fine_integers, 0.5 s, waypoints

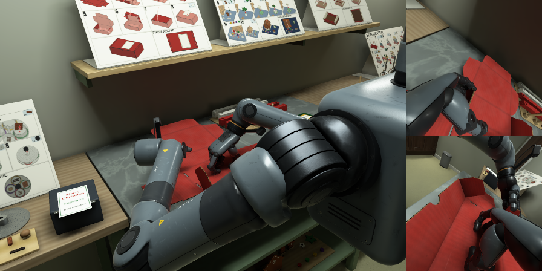R 561 3 -1, 0 -1 -100, 17 98 -1, 19, tips 17 21 106, 26 69 106, 6 44 74, -13 41 65. L 660 112 66, 14 -93 -35, -83 -30 46, 47, tips 17 -5 123, 28 -93 125, 6 -44 75, -13 -40 67. Base. Camera -172 525 555, 77 -47 -42, -54 -84 -5
56135,336,-76,-2721,-31276,187,1938,1738,2067,10551,2609,6925,10614,560,4385,7372,-1319,4088,6521,66050,11195,6590,18135,-8796,7961,4702,1661,-482,12336,2779,-9296,12465,560,-4373,7472,-1309,-4010,6692,0,0,0

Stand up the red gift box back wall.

56049,112,-1223,-2790,-31197,237,2314,1731,2054,10765,2612,7270,10846,560,4387,7340,-1321,4087,6532,62695,11297,8074,16124,-8190,8889,4188,1671,-478,12333,2687,-8321,12428,560,-4333,7445,-1293,-4029,6700,-5,1,5
